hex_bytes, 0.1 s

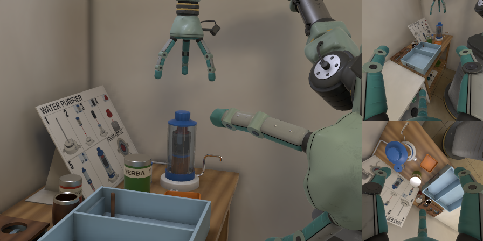R 16 139 1168, 0 100 0, -1 0 -100, 141, tips 0 -78 147, 68 39 147, -68 39 147. L 109 143 434, -37 28 89, 83 -34 45, 142, tips 0 82 147, 71 -41 147, -71 -41 147. Base. Camera 498, 1 22 97, 100 -4 0

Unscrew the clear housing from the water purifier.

7CE74A82A7FE801A3F24E80080E8037EE7F98048127F9804800800800800800800000800800800800800800800800800800800800
